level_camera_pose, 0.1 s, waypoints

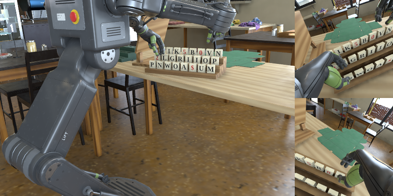R 309 184 1435, -30 94 17, 51 1 86, 30, tips 15 24 124, 24 69 126, 6 69 125, -10 40 66, -21 39 60. L 52 241 1457, 29 94 -17, -51 0 -86, 30, tips 15 -24 124, 23 -69 125, 7 -69 125, -10 -40 66, -21 -39 60. Base. Camera 1127, -1 32 95, 100 4 0
R577546609470594517551501586030t500500500i500500500m500500500r500500500l500500500 L513560614529594483449500414030t500500500i500500500m500500500r500500500l500500500 B500500500

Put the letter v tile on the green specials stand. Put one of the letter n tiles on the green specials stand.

R577549608470594517551501586024t500505500i500494500m500495500 L513563614528594482449499414024t500494500i500503500m500504500r500501500 B500499500
